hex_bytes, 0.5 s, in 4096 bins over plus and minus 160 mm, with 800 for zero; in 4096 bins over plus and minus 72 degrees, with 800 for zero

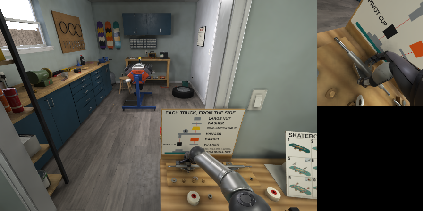R 158 640 573, 0 100 0, 0 0 100, 57, tips 13 6 105, 20 75 105, 5 75 105, -9 34 53. Base. Head 0 25. Camera 675, 0 43 90, 100 0 0

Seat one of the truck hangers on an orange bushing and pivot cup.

80180066F8008008007B680180C8038007E58047FD7EF8018008017E0800800800800800
